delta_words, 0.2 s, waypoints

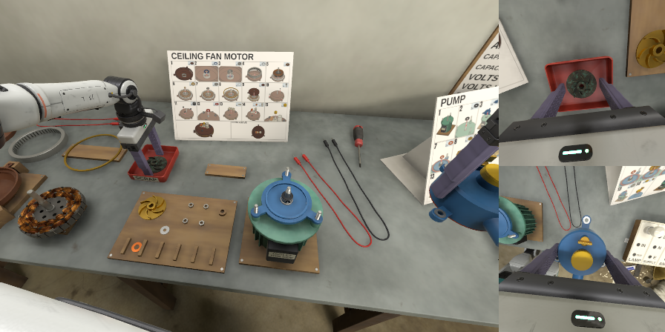R 375 300 213, 0 100 0, 99 0 -12, 108. L -317 543 508, 0 100 0, -9 0 -100, 85. Base. Head 15 48. Camera 561, 0 74 67, 100 0 0

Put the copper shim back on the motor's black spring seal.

R left 1 up 5 near 1 tipaway 0 close 10 L right 1 up 33 near 7 tipaway 0 close 40 B500500500 E501500
